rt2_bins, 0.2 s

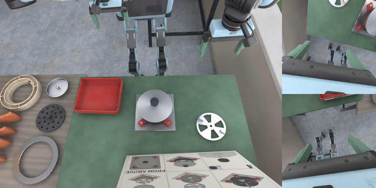R 340 -124 1075, 1 0 -100, 0 -100 0, 110. L 517 268 1079, 1 0 -100, 0 -100 0, 110. Base. Camera 918 29 1569, -45 -7 -89, 1 100 -8

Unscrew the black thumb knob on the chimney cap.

0 128 128 128 128 128 128 0 128 128 128 128 128 128 0 154 142 128
